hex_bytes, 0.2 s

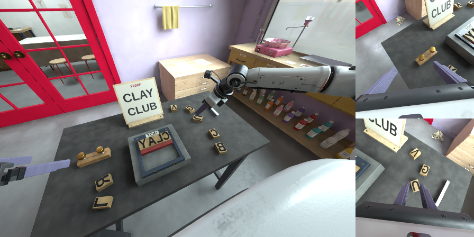R 119 405 477, -32 88 36, 66 -7 75, 36. L -435 373 179, 5 82 57, 100 0 -9, 128. Base. Camera 495, 0 70 72, 100 0 0

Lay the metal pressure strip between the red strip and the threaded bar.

7DBAB18716C78C0A85B7F800800800800800800000800800800
